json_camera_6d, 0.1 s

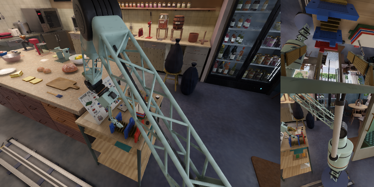R -85 170 859, 65 72 22, 38 -56 73, 176. Base. Head -16 37. Camera 1666, 0 -80 -60
{"arm": {"position": [-0.085, 0.170, 0.859], "rotation": [-0.654, 0.397, 0.644, 0.380, -0.563, 0.734], "gripper": 0.176}, "base": [0.000, 0.000, 0.000], "head": [-0.286, 0.643]}

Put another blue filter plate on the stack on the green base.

{"arm": {"position": [-0.086, 0.185, 0.866], "rotation": [-0.655, 0.396, 0.644, 0.393, -0.549, 0.738], "gripper": 0.176}, "base": [0.000, 0.000, 0.000], "head": [-0.284, 0.643]}
